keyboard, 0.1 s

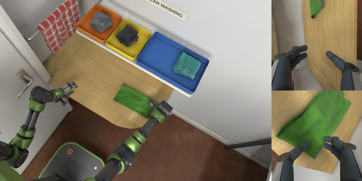R 246 1241 369, -26 79 56, -34 -62 71, 39, tips 0 -29 145, 12 28 147, -12 28 147. L -263 1152 443, 65 50 58, -37 87 -33, 49, tips 0 34 145, 12 -33 146, -12 -33 146. Base. Camera 1284, 11 93 36, 99 -11 0

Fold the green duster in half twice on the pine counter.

R> f2
